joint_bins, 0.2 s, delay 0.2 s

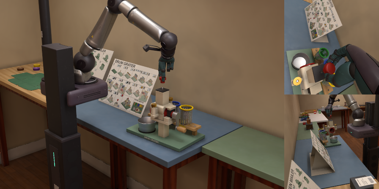R joints 52 32 -29 87 43 93 -138, 267 -369 1214, 0 0 -100, 66 75 0, 25, tips 15 26 124, 24 66 126, 7 66 125, -10 43 56, -22 42 51. Torso joints 849. Base. Camera -1077 -1640 1759, 65 69 -32, 73 -69 0

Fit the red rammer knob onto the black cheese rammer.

128 129 128 128 128 127 127 27 128 128 128 128 128 128 128 128 128 128 128 128 128 128 128 128 128 128 128
